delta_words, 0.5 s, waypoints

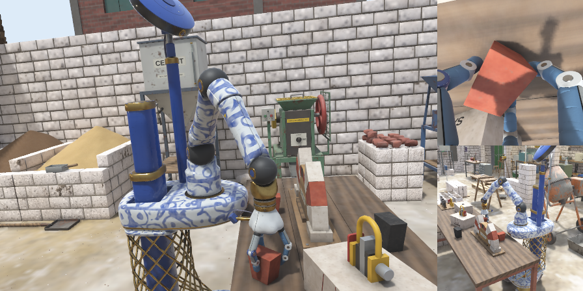R 97 474 769, 0 100 0, 72 0 69, 59, tips 0 -48 147, 28 16 148, -28 17 148. Base. Camera 524, -2 19 98, 100 8 0

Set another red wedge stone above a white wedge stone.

R right 1 away 1 tipaway 0 close 34t500531493i474480484m526478484 B500500500
